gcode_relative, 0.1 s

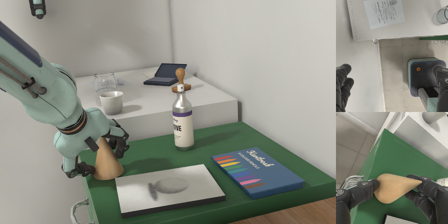R 596 -146 782, 31 60 -73, 87 13 48, 50, tips 0 -36 176, 15 37 178, -15 36 178. L 519 476 1083, 0 0 -100, 0 -100 0, 152, tips 0 92 177, 15 -91 178, -15 -91 178. Camera 505 -1023 1154, 26 92 -30, 95 -30 -7

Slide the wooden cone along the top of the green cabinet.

T1 G91 G1 X-7.7 Y1.8 Z-0.7 A0.0 B0.0 C0.0 S47.9
